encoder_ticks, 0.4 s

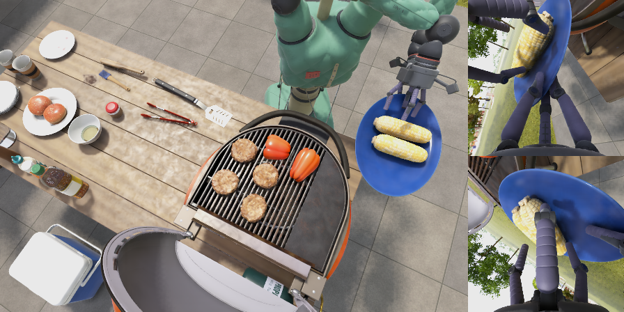R joints -47 11 82 20 -55 73 172, 561 128 360, 61 -25 -75, -70 29 -66, 83. L joints 15 -21 51 119 135 42 -26, 507 169 314, 88 -38 -29, -47 -75 -46, 12. Torso joints 182. Camera 1007 -348 1175, -38 -6 -92, 3 100 -7
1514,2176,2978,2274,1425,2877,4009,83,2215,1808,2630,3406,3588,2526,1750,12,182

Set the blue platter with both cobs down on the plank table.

1523,1965,3067,2391,1414,2760,3935,83,2229,1812,2650,3400,3586,2584,1735,0,183
